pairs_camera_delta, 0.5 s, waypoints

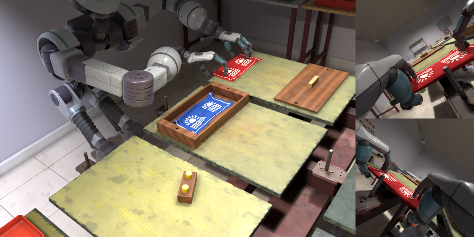R 203 -220 1739, 61 71 35, 75 -39 -53, 49, tips 21 22 153, 30 92 155, 6 91 155. L 342 -325 1867, 50 85 17, -59 19 78, 53, tips 22 -19 153, 30 -92 155, 6 -91 155. Base. Camera 863, -7 -81 -59

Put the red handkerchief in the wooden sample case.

R: position x=-4 y=-8 z=+2 rotation rx=+0.0 ry=+0.0 rz=+0.1 grip=-16 thumb thumb_x=+0 thumb_y=+7 thumb_z=+0 index index_x=+0 index_y=-10 index_z=+0 middle middle_x=+0 middle_y=-10 middle_z=+0 | L: position x=-5 y=-7 z=+1 rotation rx=-0.1 ry=+0.0 rz=+0.0 grip=-18 thumb thumb_x=+0 thumb_y=-9 thumb_z=+0 index index_x=+0 index_y=+10 index_z=+0 middle middle_x=+0 middle_y=+10 middle_z=+0 | base forward=+0 left=+0 turn_left=+0.0
